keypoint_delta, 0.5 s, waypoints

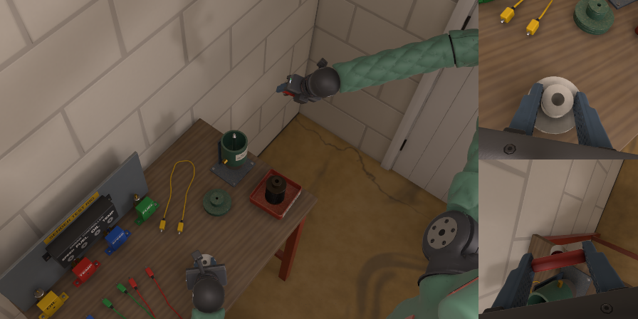R 170 1299 1046, -41 79 45, 87 48 -5, 55. L -87 1480 543, -10 72 69, 99 1 13, 36. Camera 1584, 1 85 52, 100 -1 0

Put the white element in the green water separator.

R500500500508504499491495500 L500478507496501499506501501
